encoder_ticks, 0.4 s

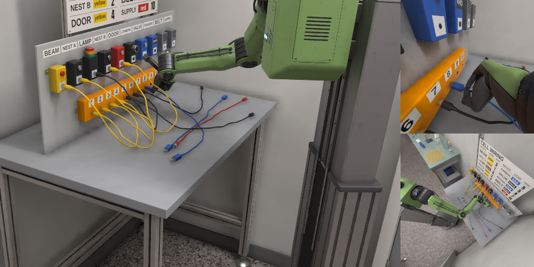R joints -3 51 77 -73 132, 395 -661 74, 42 -31 -86, -48 -87 8, 0, tips 17 36 107, 19 53 109, 7 43 75, -10 40 66. Torso joints 824. Base. Camera 396 1116 676, -10 -91 -40, -100 8 6
2012,2623,2922,1223,3550,0,17,36,107,19,53,109,7,43,75,-10,40,66,824,0,0,2048

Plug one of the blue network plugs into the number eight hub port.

2026,2619,2906,1232,3541,0,17,40,105,20,47,106,7,43,73,-10,40,64,824,0,0,2048
